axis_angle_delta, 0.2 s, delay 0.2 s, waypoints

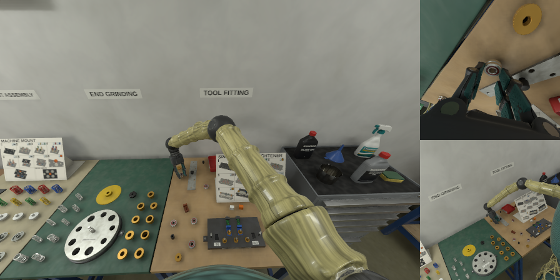R 833 -29 921, -42 -11 -90, 25 -97 0, 33. Base. Head -17 36. Camera 135 -26 1697, 78 -24 -58, -29 -96 0

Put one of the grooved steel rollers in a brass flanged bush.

position: -4.9 -1.5 1.8; gripper: 2.3
base: 0.0 0.0 0.0
head: 0.1 0.0
